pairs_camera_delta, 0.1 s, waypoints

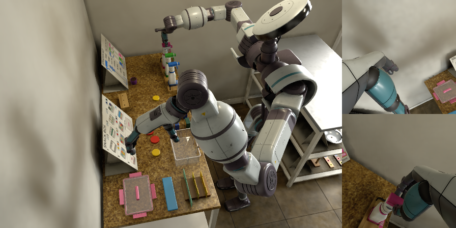R -40 -543 2082, 3 68 74, -18 -72 67, 23, tips 22 38 153, 33 81 154, 9 81 154. L -54 91 874, 3 68 73, 98 -17 12, 119, tips 21 14 152, 30 -130 154, 6 -130 154. Base. Camera 1398, -3 -68 -73

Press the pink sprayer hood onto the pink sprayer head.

R: position x=-1 y=+0 z=-1 rotation rx=-0.2 ry=-0.2 rz=-0.1 grip=-14 thumb thumb_x=+4 thumb_y=+34 thumb_z=-14 index index_x=-2 index_y=-18 index_z=-6 middle middle_x=-1 middle_y=-16 middle_z=-7 | L: position x=+0 y=+0 z=+0 rotation rx=+0.2 ry=-0.2 rz=+0.0 | base forward=+0 left=+0 turn_left=+0.0
